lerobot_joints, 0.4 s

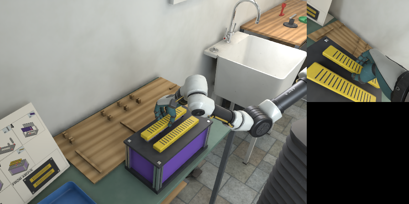R joints 51 -2 74 -32 -100 48, 612 -301 1051, 2 3 -100, 52 -85 -1, 33, tips 15 22 124, 21 71 126, 4 70 126, -13 70 122, -28 67 109. Torso joints 380. Base. Camera 934 443 1742, -27 -75 -60, -95 31 4
{"j1.pos": 50.7, "j2.pos": -1.7, "j3.pos": 74.1, "j4.pos": -31.7, "j5.pos": -100.0, "j6.pos": 47.9, "grip.pos": 35, "thumb_x.pos": 15.1, "thumb_y.pos": 22.1, "thumb_z.pos": 124.4, "index_x.pos": 21.0, "index_y.pos": 70.5, "index_z.pos": 125.6, "middle_x.pos": 3.9, "middle_y.pos": 70.3, "middle_z.pos": 125.5, "ring_x.pos": -13.0, "ring_y.pos": 69.7, "ring_z.pos": 121.7, "little_x.pos": -27.6, "little_y.pos": 67.3, "little_z.pos": 109.1, "t1.pos": 379.6, "forward.pos": 0.0, "left.pos": 0.0, "turn_left.pos": 0.0}

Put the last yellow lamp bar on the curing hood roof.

{"j1.pos": 49.4, "j2.pos": -1.7, "j3.pos": 74.1, "j4.pos": -31.7, "j5.pos": -98.9, "j6.pos": 48.7, "grip.pos": 20, "thumb_x.pos": 14.9, "thumb_y.pos": 36.5, "thumb_z.pos": 121.4, "index_x.pos": 20.9, "index_y.pos": 63.3, "index_z.pos": 124.2, "middle_x.pos": 4.1, "middle_y.pos": 65.8, "middle_z.pos": 124.3, "ring_x.pos": -12.6, "ring_y.pos": 67.6, "ring_z.pos": 121.7, "little_x.pos": -27.6, "little_y.pos": 67.1, "little_z.pos": 109.0, "t1.pos": 379.6, "forward.pos": 0.1, "left.pos": -0.1, "turn_left.pos": 0.0}
